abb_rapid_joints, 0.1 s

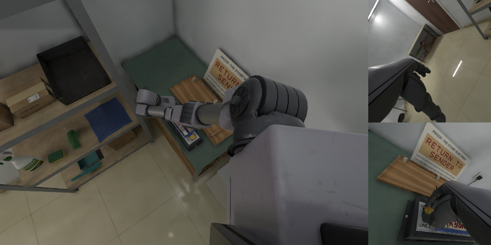R joints 18 20 43 -3 -96 145, 316 -547 859, -4 -3 -100, -92 -39 5, 19, tips 17 32 124, 22 64 125, 5 68 125, -12 43 56, -28 40 51. L joints -34 4 123 146 57 -149, 277 279 932, -1 34 -94, -92 -37 -12, 96, tips 15 12 123, 26 -105 124, 5 -106 125, -16 -106 122, -40 -102 103. Torso joints 661. Base. Head -83 66. Camera 167 -60 1751, 5 -41 -91, -99 -12 0
T_ROB_R: MoveAbsJ [17.8,20.3,43.3,-2.9,-95.7,145.3], vmax, fine, tool0;
T_ROB_R: g_MoveTo 19.0;
T_ROB_R: Set_thumb [16.6,32.4,124.0];
T_ROB_R: Set_index [22.0,64.4,125.3];
T_ROB_R: Set_middle [5.0,68.4,124.9];
T_ROB_R: Set_ring [-11.8,42.6,55.7];
T_ROB_R: Set_little [-27.7,39.8,50.8];
T_ROB_L: MoveAbsJ [-34.4,4.5,123.2,145.9,57.2,-149.0], vmax, fine, tool0;
T_ROB_L: g_MoveTo 96.0;
T_ROB_L: Set_thumb [15.1,12.0,123.1];
T_ROB_L: Set_index [25.9,-105.4,124.4];
T_ROB_L: Set_middle [5.0,-106.2,125.3];
T_ROB_L: Set_ring [-16.1,-106.2,121.7];
T_ROB_L: Set_little [-39.7,-102.0,103.2];
Set_torso [661.3];
Set_base [0.0,0.0,0.0];
Set_head [-83.0,65.9];

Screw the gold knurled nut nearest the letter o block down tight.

T_ROB_R: MoveAbsJ [17.3,20.0,44.1,-2.6,-96.3,145.4], vmax, fine, tool0;
T_ROB_R: g_MoveTo 19.8;
T_ROB_R: Set_thumb [16.5,31.8,123.9];
T_ROB_R: Set_index [22.0,64.8,125.2];
T_ROB_R: Set_middle [5.0,69.0,124.8];
T_ROB_R: Set_ring [-11.6,42.2,56.0];
T_ROB_R: Set_little [-27.4,39.5,51.2];
T_ROB_L: MoveAbsJ [-34.5,4.7,123.2,146.0,57.2,-148.9], vmax, fine, tool0;
T_ROB_L: Set_thumb [15.0,12.0,123.1];
T_ROB_L: Set_ring [-16.1,-106.4,121.7];
Set_base [0.1,-0.1,0.0];
